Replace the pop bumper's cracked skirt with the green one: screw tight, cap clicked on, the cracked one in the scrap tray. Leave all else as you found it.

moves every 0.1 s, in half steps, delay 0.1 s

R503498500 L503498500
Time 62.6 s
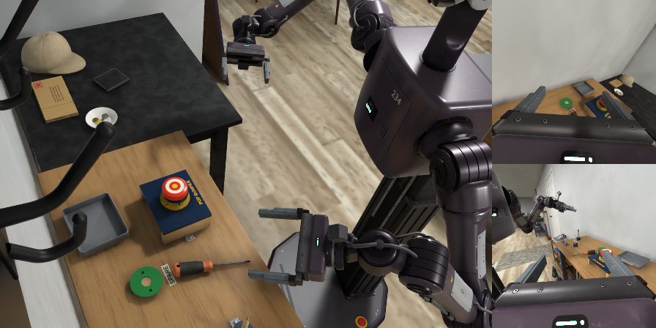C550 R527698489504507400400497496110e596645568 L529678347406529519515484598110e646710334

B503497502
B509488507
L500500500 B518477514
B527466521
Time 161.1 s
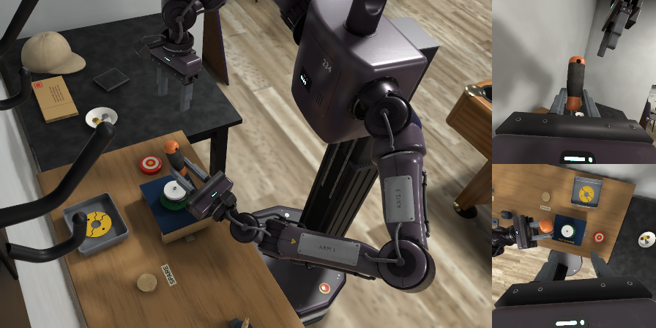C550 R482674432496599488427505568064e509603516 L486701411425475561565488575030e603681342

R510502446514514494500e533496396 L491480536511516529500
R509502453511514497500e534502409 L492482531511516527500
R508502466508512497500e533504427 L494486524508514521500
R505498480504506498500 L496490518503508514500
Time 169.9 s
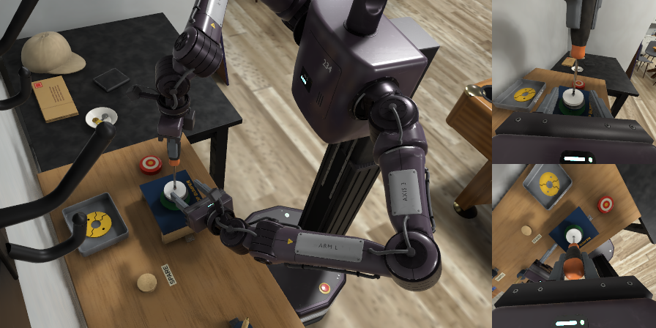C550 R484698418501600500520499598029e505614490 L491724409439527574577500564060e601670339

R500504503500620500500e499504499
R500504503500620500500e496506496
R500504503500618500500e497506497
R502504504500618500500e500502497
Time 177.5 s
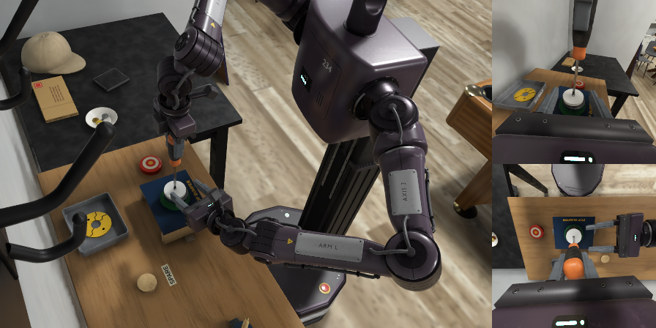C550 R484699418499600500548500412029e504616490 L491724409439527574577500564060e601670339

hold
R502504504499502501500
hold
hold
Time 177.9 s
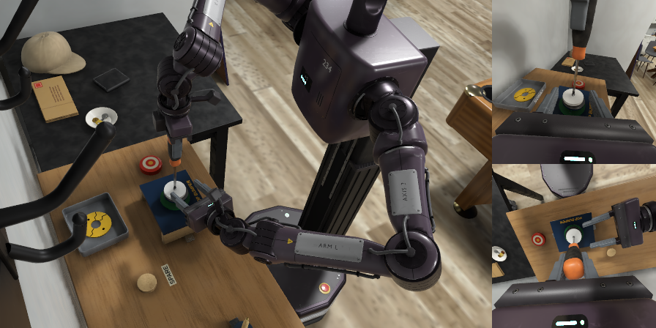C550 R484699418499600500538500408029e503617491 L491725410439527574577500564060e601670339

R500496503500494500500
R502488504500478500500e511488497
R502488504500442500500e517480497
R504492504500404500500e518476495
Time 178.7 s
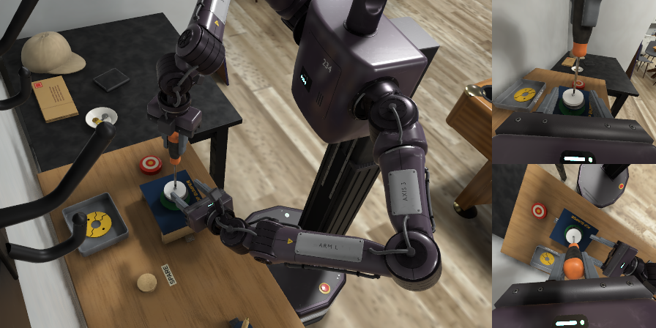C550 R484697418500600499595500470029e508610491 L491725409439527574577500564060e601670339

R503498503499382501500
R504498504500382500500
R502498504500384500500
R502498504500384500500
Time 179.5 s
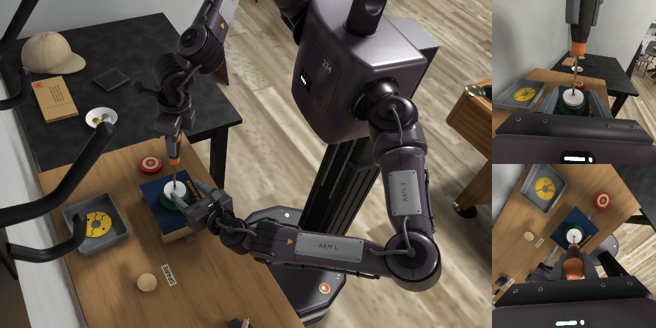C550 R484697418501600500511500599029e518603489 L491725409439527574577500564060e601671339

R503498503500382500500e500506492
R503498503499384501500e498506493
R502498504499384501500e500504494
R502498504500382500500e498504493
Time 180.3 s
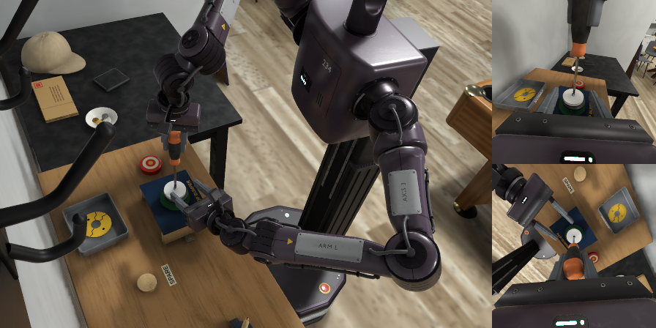C550 R484697418500600501400500490029e518603488 L491725409439527574577500564060e601670339

R502498504499384501500e500502497
R502498504500382500500e501502496
R502498504500382500500
R501498501500382500500e518492490
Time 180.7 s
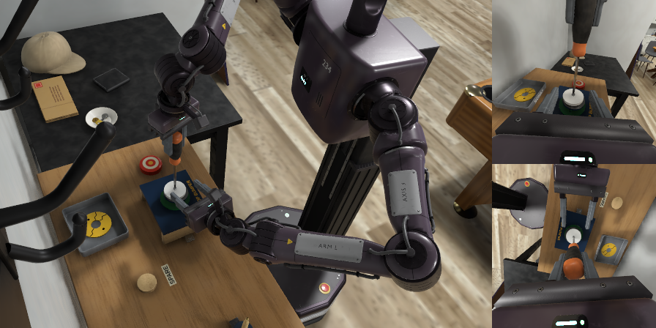C550 R484697418499600500445500417029e518602488 L491725409439527574577500564060e601671339

R501498501499382501500
R503500503500392500500
R502506504501434501500
R502512504500484500500
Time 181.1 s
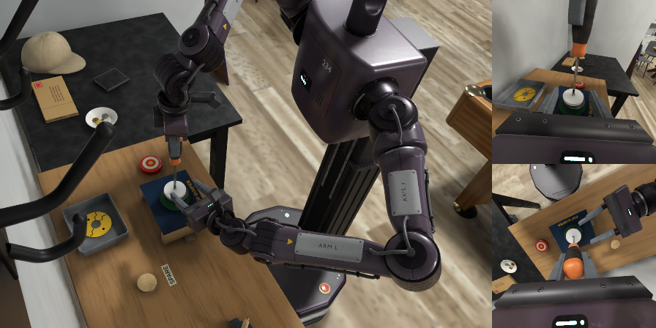C550 R484697418499600500528500404029e523600487 L491725409439527574577500564060e601671339

R500510503500546500500
R502504504500594500500
R502504504499616499500
R502504504499620499500
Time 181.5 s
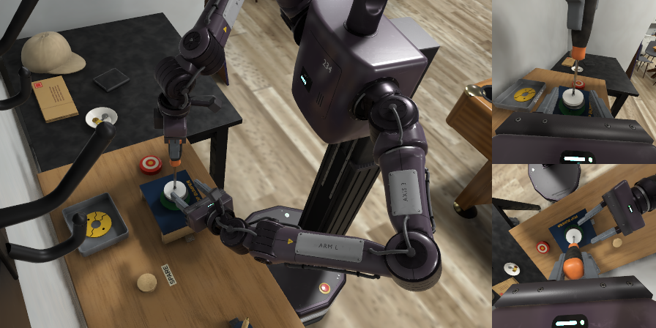C550 R484699418499600500503500400029e521601487 L491725409439527574577500564060e601671339

R502504504499622499500
R502504504499622499500
R502504504499620499500
R503504503499622499500
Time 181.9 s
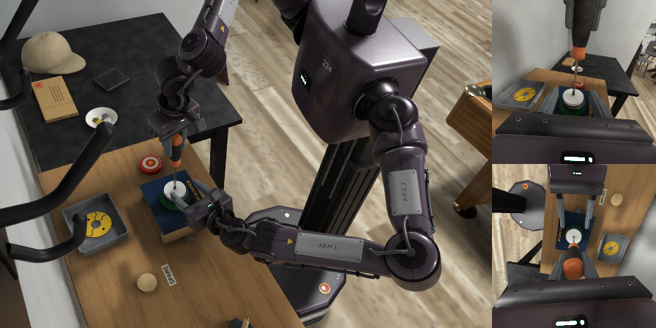C550 R484699418499600501424500435029e514606488 L491725409439527574577500564060e601671339

R503504503497622500500
R503504503497620500500
R502504504499620499500e475528501
R500504503499622499500
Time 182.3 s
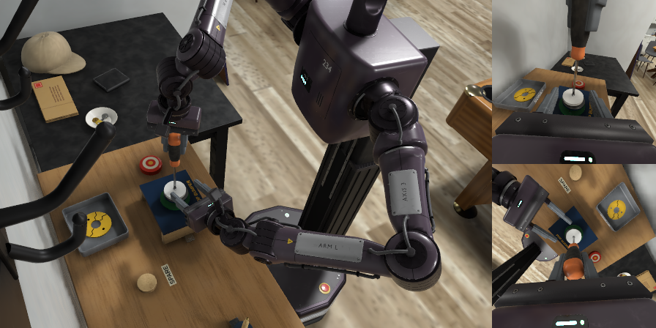C550 R484699418499600501402499519029e508611489 L491725410439527574577500564060e601671339

R503504503499622499500e487518499
R502504504497622500500e493510499
R503504503499620501500e493510502
R501504501500620500500e493510499
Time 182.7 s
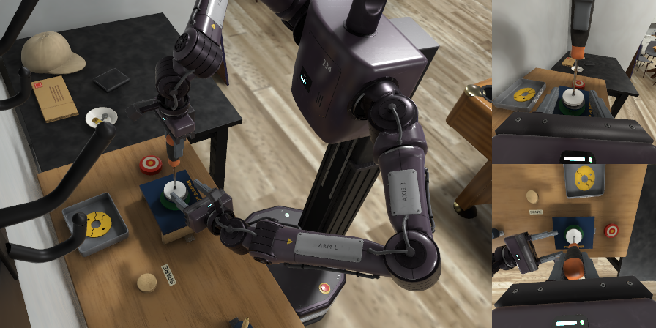C550 R484699418501600501454500589029e506614490 L491725410439527574577500564060e601671339

R500504503499622499500e496506499
R500504503499622499500e496506502
R502504504499620501500e497506500
R503504503499620501500e497504500
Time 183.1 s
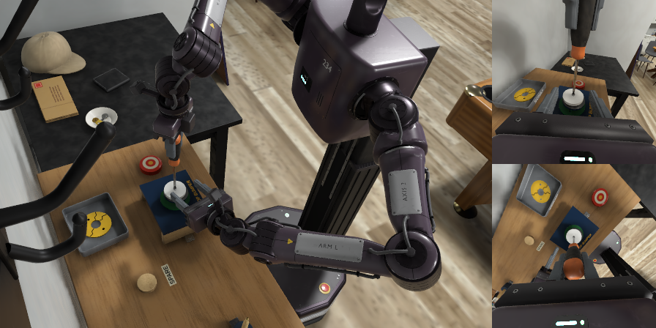C550 R484699418501600500541500591029e505615490 L491725409439527574577500564060e601671339

R500504503500620500500e497506497
R500504503499622499500e496506496
R500504503500622500500e499504499
R502504504500620500500e500504497
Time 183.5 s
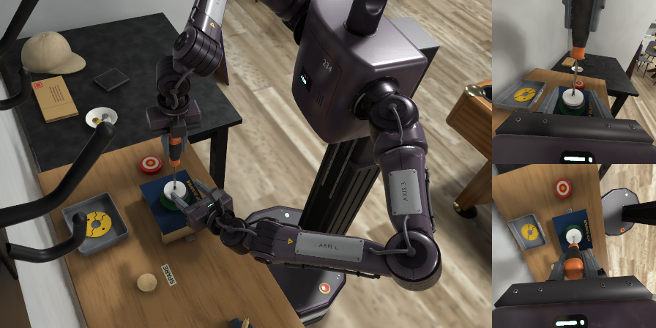C550 R484699418500600499597500525029e505615491 L491725409439527574577500564060e601670339

R502504504500620500500e500504497
R502504504500622500500e496510496
R502504504500622500500e494510494
R502504504500612500500e494512494
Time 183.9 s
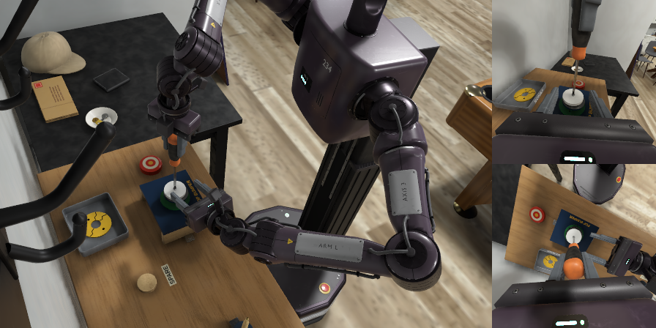C550 R484699418499600499580500440029e504615491 L491725409439527574577500564060e601671339

R502504504500572500500
R502504504500528500500
hold
hold
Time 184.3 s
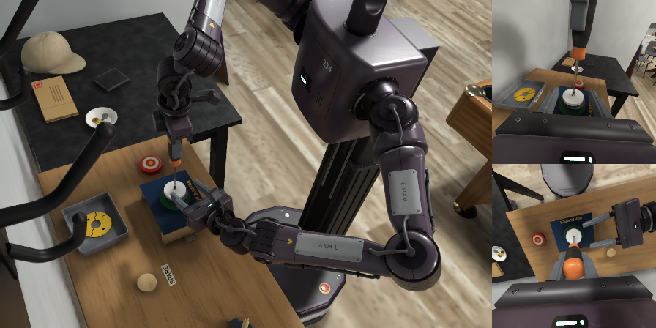C550 R484699418499600500538500408029e504617490 L491725409439527574577500564060e601671339

R502496504500494500500
R502488504500478500500
R502488504500440500500
R504494504500404500500e520476497
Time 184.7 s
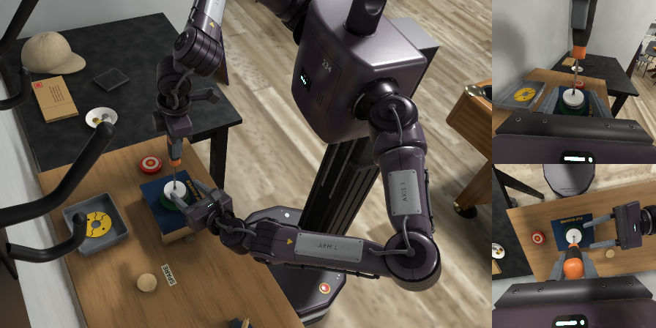C550 R484698418499600500545500411029e504616491 L491725409439527574577500564060e601671339

R504496504499388501500
R503496503499384501500
R500498503500384500500e527478489
R500500503500384500500
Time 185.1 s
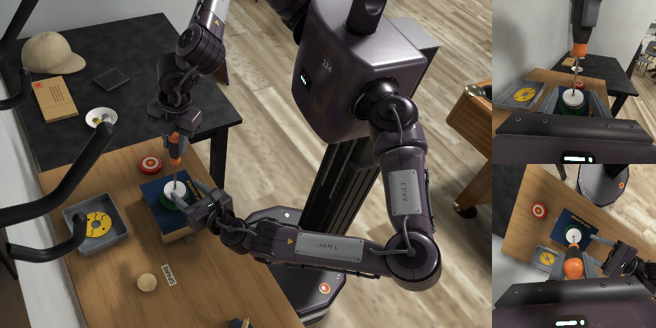C550 R484697418499600499595500470029e508610491 L491724409439527574577500564060e601670339

R502498504500382500500
R503498503500382500500e529478487
R503498503501384501500
R503498506500384503500
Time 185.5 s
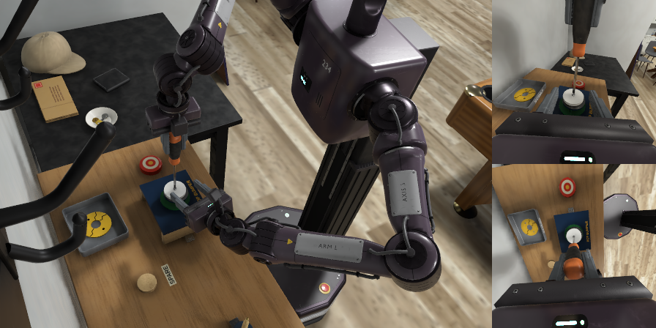C550 R484697418501600499584500555029e514605490 L491725409439527574577500564060e601671339

R502498504499384501500e507498493
R502498504500382500500e494506494
R500498503500382500500e497506492
R500500503500384500500e500506492
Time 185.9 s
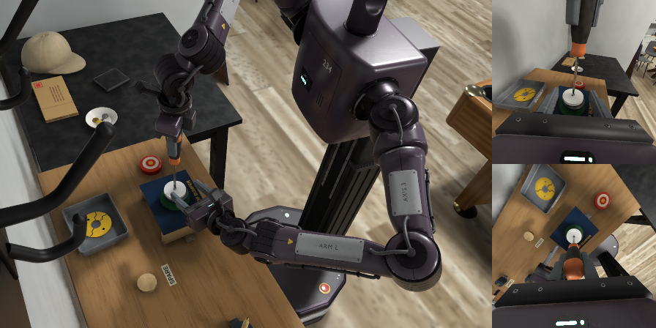C550 R484697418500600500510500599029e517603488 L491725409439527574577500564060e601670339

R502498504500384500500e497508494
R503498503500382500500e497506494
R502498504500382500500e498504493
R502498504500384500500e501502493
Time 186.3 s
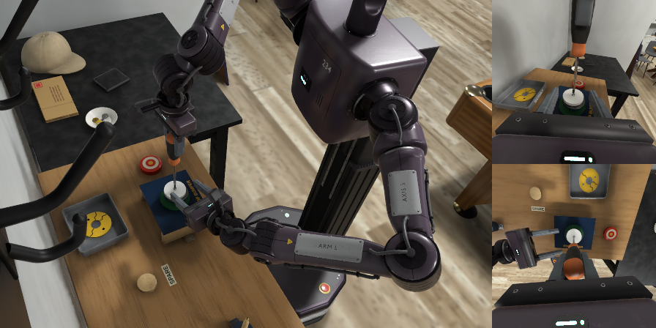C550 R484697418500600501429500571029e517603488 L491725409439527574577500564060e601671339

R502498504500384500500e500504494
R502498504500382500500e500504494
R500498503500382500500e498504496
R500498503500382500500e498502496
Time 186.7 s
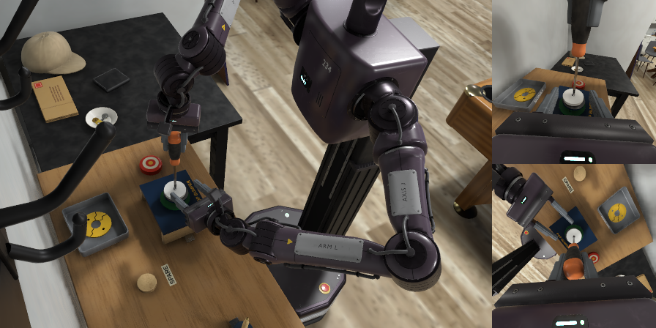C550 R484697418500600501400500490029e518603488 L491725409439527574577500564060e601671339

R503498503500382500500e500502497
R503498503500382500500e501502496
R502498504500384500500
R502498504500384500500
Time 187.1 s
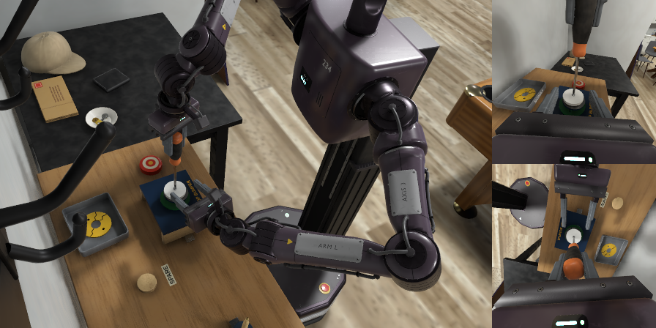C550 R484697418499600500445500416029e518603488 L491725409439527574577500564060e601671339

R503498503500382500500
R503500503500390500500
R502506504500432500500
R500512503499484501500
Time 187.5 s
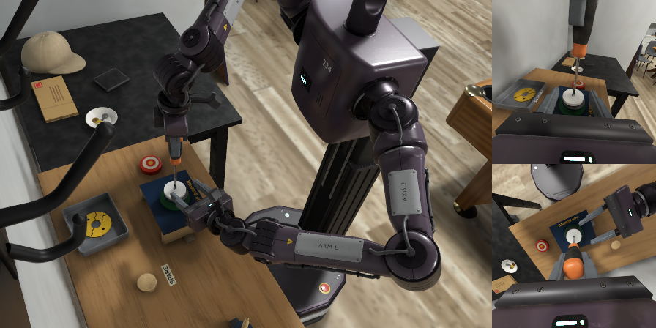C550 R484698418499600500528500404029e524599486 L491725409439527574577500564060e601670339

R500510503499548501500
R500504503499596499500
R500504503499616499500
R502504504499620499500
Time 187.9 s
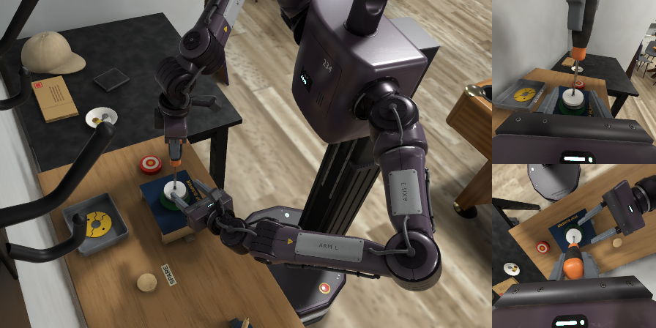C550 R484699418499600500503500400029e522600487 L491725409439527574577500564060e601670339

R502504504499622499500
R502504504499622499500
R502504504499620499500
R503504503499620499500
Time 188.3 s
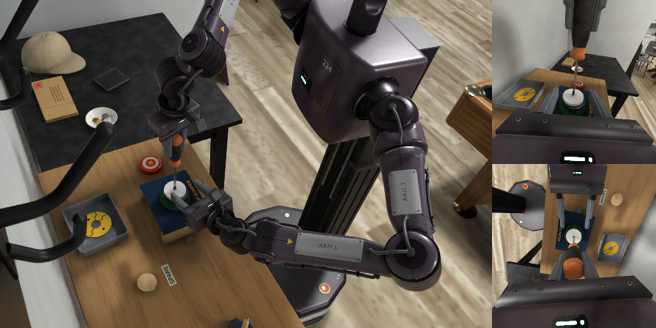C550 R484699418499600501424500435029e515605488 L491725409439527574577500564060e601670339

R503504503497622500500
R503504503497622500500
R502504504499620499500
R500504503499620499500
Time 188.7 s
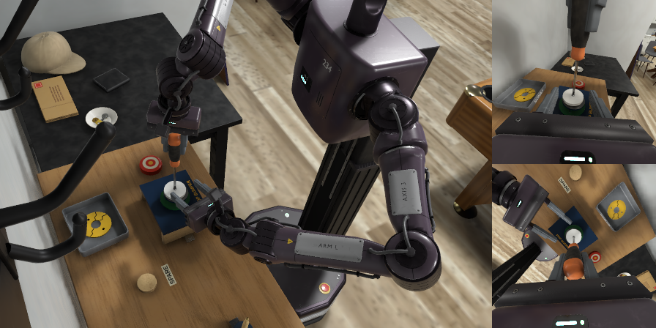C550 R484699418499600501402499519029e509611489 L491725410439527574577500564060e601670339

R500504503499622499500e486520500
R502504504497622500500e493508502
R503504503499620501500e493510502
R503504503500620500500e494508497
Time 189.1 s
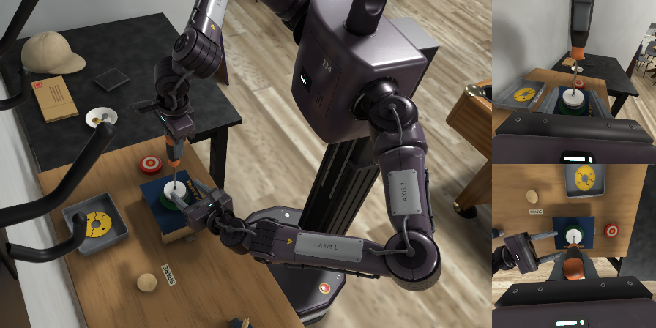C550 R484699418501600501454500589029e506614490 L491725410439527574577500564060e601671339

R500504503499622499500e496506499
R500504503500622500500e494510500
R501504501500620500500e496508499
R502504504499620501500e499502499
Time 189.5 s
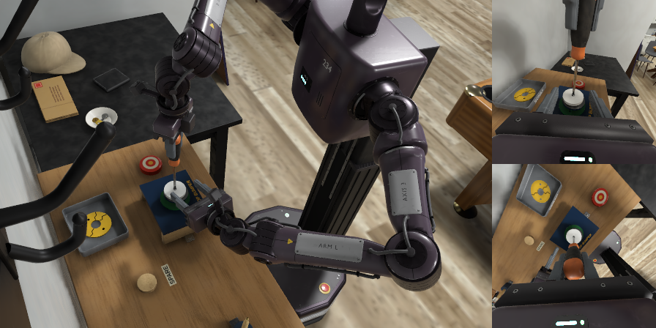C550 R484699418501600500541500591029e505615490 L491725409439527574577500564060e601671339

R502504504499620501500e497502500
R500504503500622500500e496508499
R500504503500622500500e498506496
R500504503500620500500e501502496
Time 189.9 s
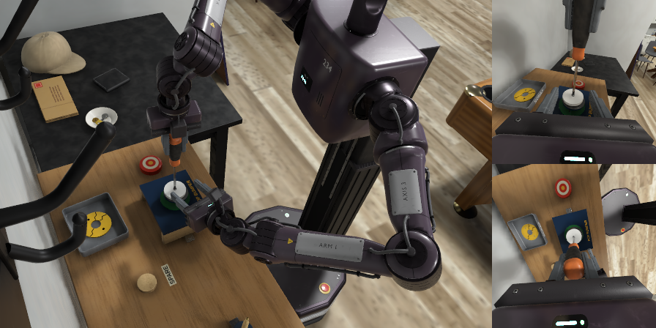C550 R484699418500600499597500525029e504615491 L491724410439527574577500564060e601670339

R502504504500620500500e500502497
R502504504499622501500e497508497
R502504504500620500500e491516497
R502504504499612499500e494512494
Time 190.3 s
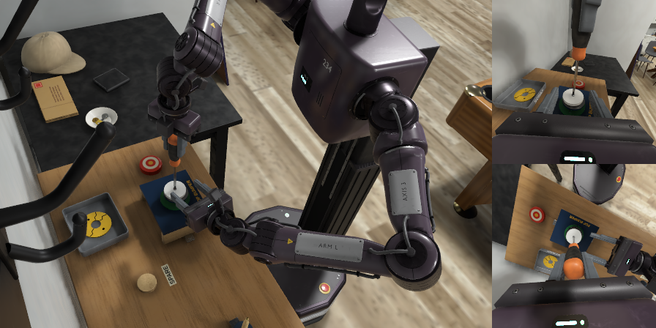C550 R484699418499600499580500440029e504615491 L491725409439527574577500564060e601671339

R502504504499572499500
hold
R502504504500506500500
hold
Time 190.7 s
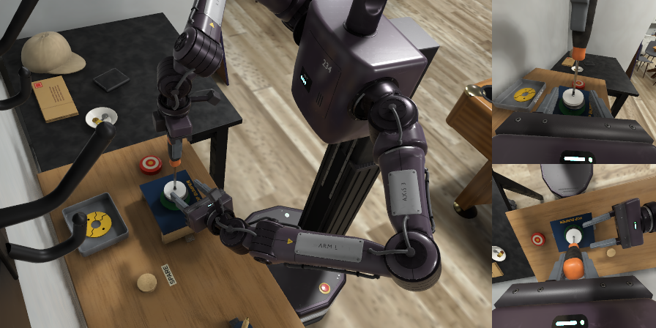C550 R484699418499600500539500408029e504616491 L491725410439527574577500564060e601671339

R502502504500500500500
R502496504500494500500
R502488504500480500500
R503488503500442500500e515482495
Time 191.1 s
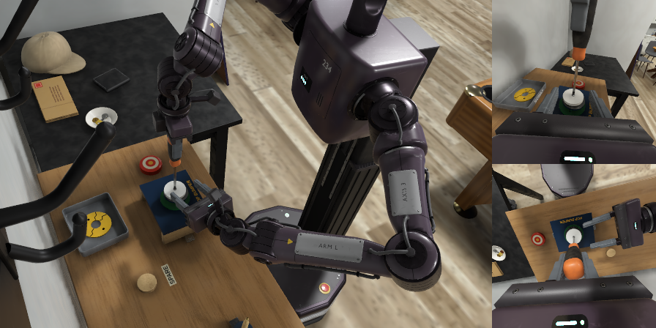C550 R484699418499600500540500408029e504616491 L491725409439527574577500564060e601671339

R503494503500404500500e520476494
R503496503500386500500
R503498503500384500500
R502498504499384501500e527476492
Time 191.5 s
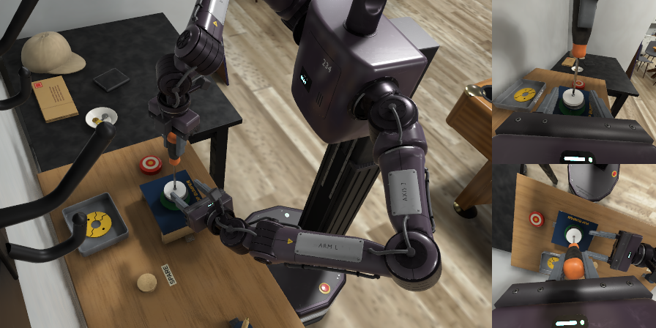C550 R484698418500600499586500450029e507611491 L491724409439527574577500564060e601670339

R502498504499382501500
R503498506500382500500
R502498504500384500500
R500498503499384501500e531478485
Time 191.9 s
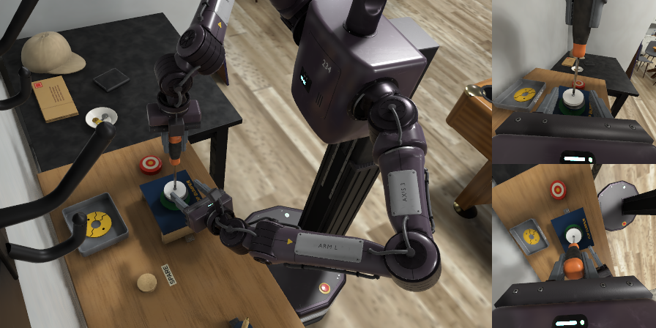C550 R484698418501600499594500535029e513606490 L491725409439527574577500564060e601671339

R503498503499384501500e524484487
R503498503499384501500e507500490
R502500504500382500500e500506492
R502498504501382501500e498506490
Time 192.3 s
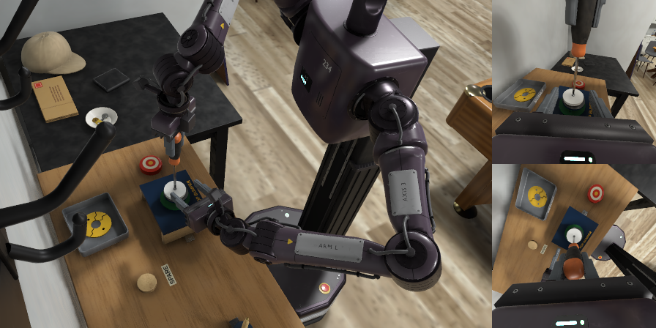C550 R484698418501600499532500595029e517603489 L491725409439527574577500564060e601671339

R502498504500384503500e497506492
R503498503500384500500e496508493
R502498504500382500500e494508494
R500498503500382500500e498504493
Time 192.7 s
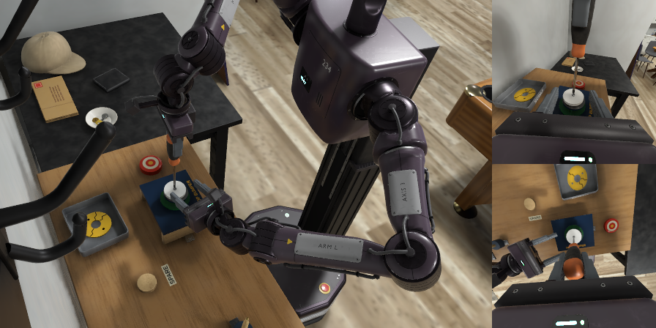C550 R484698418500600501447500585029e517603488 L491725409439527574577500564060e601671339

R500498503500384500500e500504494
R502498504500384500500e500504494
R502498504500382500500e503502494
R502498504500382500500e501502496
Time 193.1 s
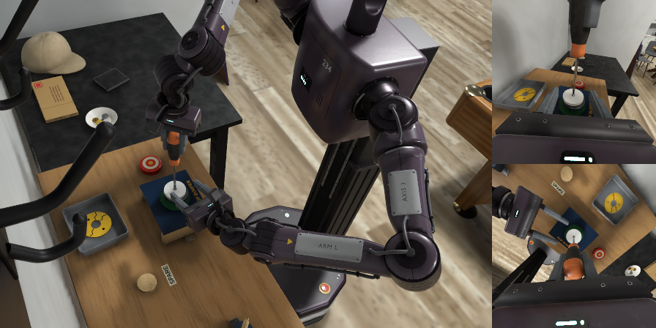C550 R484698418500600501401500513029e517603488 L491725409439527574577500564060e601671339

R503498503500382500500e500502494
R501498501500384500500e501502496
R500498503500382500500e498504496
R502500504500382500500e500502497
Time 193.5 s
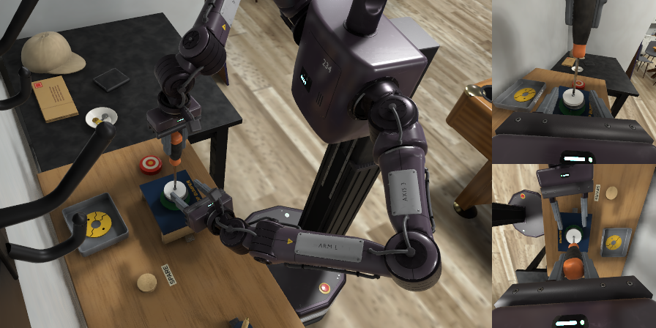C550 R484697418499600500428500431029e518603488 L491725409439527574577500564060e601670339

R502498504500384500500
R502498504500384500500
R503498503500390500500
R503506503499432501500
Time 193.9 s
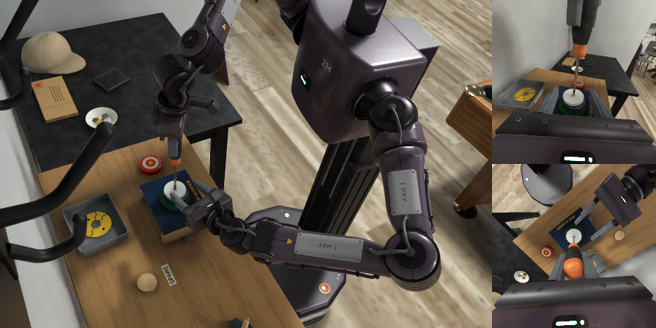C550 R484698418499600500508500400029e521601488 L491725409439527574577500564060e601670339

R502512504499486501500
R500510503500546500500
R500504503500594500500
R500504503499616499500
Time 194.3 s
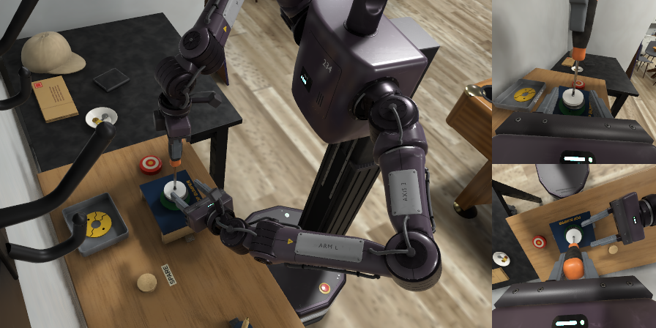C550 R484699418499600500523500403029e522600487 L491725410439527574577500564060e601670339

R502504504499620499500
R502504504499620499500
R502504504499622499500
R502504504499622499500
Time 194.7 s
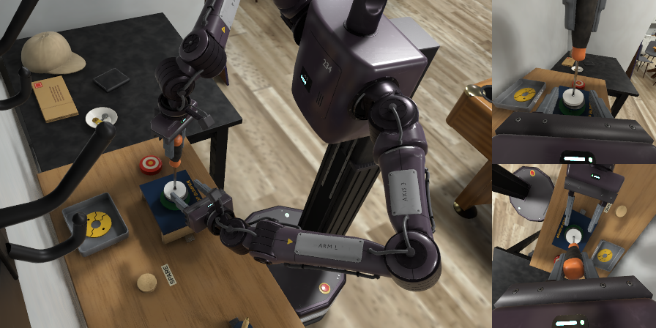C550 R484699418499600501441500420029e515605488 L491725409439527574577500564060e601671339

R502504504497622500500
R502504504497622500500
R502504504499620499500
R500504503499620499500
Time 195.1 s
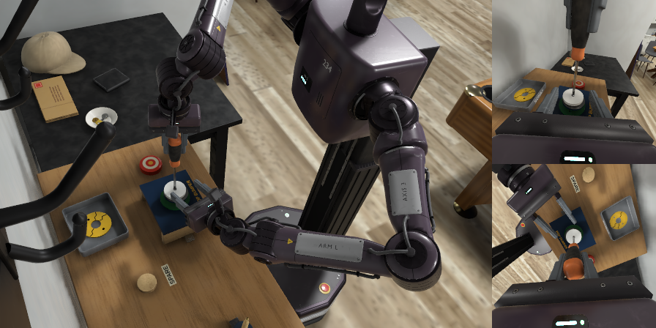C550 R484699418499600501400499497029e509611489 L491725410439527574577500564060e601670339

R503504503499622499500e482526499
R503504503500622500500e493512499
R503504503499620501500e496506499
R503504503497620500500e496506499
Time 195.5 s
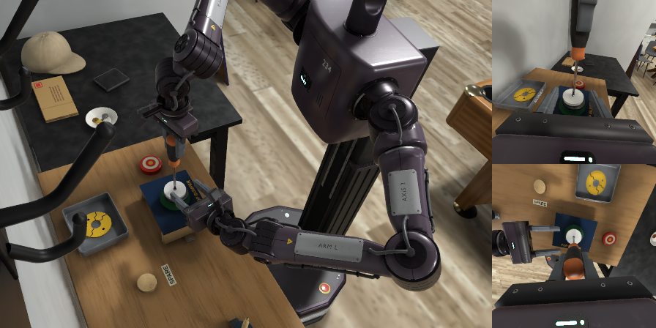C550 R484699418501600501436500576029e506615489 L491725410439527574577500564060e601671339

R500504503499620499500e494508500
R500504503499620499500e493510499
R500504503499622499500e494506500
R501504501500622500500e497506500
